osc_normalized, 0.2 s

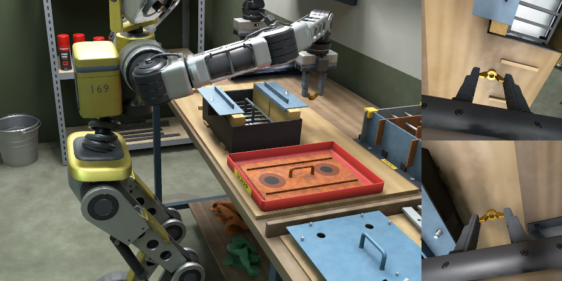R 550 -69 120, 0 0 -100, 100 -1 0, 41. L 422 120 183, 0 0 -100, -100 -4 0, 41. Base. Camera -150 -1295 601, 27 86 -43, 96 -29 2

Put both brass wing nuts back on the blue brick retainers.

[-0.021, 0.000, 0.159, 0.000, 0.000, 0.000, 0.98, -0.207, -0.217, 0.033, 0.003, -0.002, 0.157, 0.45, 0.000, 0.000, 0.000]
